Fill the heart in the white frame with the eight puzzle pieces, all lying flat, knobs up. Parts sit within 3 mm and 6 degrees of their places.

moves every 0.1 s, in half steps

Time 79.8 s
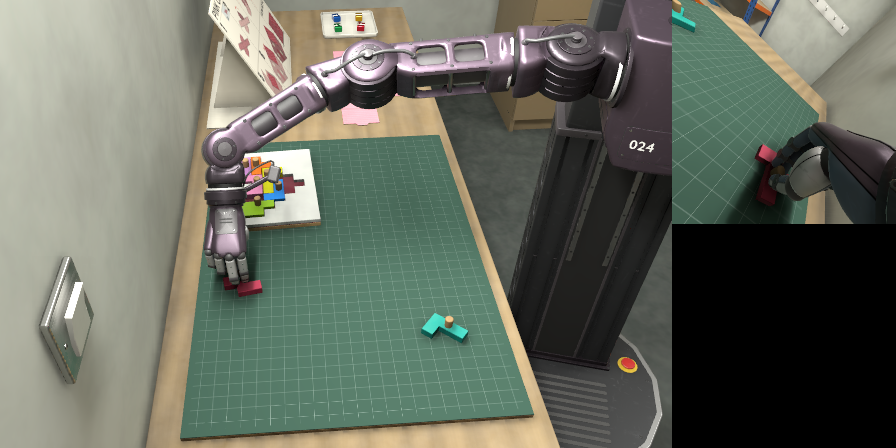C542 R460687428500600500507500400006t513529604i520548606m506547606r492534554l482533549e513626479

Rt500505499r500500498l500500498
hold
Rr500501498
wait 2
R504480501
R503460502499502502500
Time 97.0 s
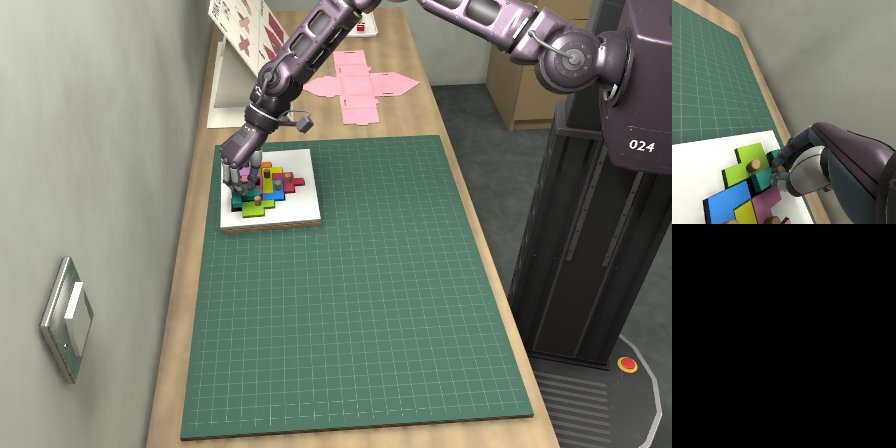C542 R457682477497600499424497435005t513530605i520548605m505548606r492535552l482533547e524595507

R504508498
R503508500
R503510500
R502512497
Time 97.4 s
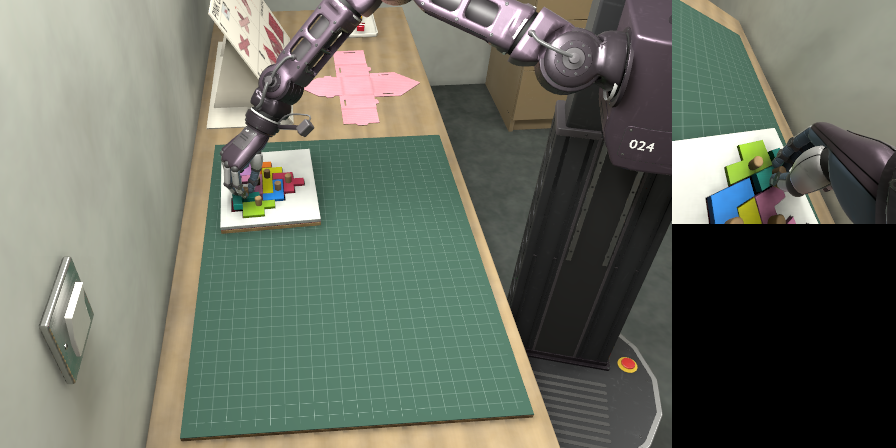C542 R457684478497600499424497435004t512530605i520547605m505548606r492535552l482533547e523597508

R502512497
R502510497
hold
R501504498
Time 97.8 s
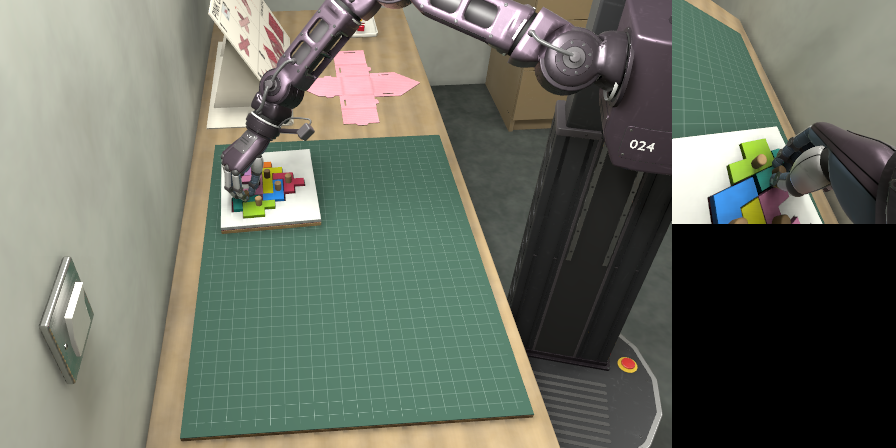C542 R458685477497600499424497435004t512531605i520548605m505548606r492535552l482533547e523598508

hold
hold
R501500498t500504498
R501498498t500502500i500499500m500498500
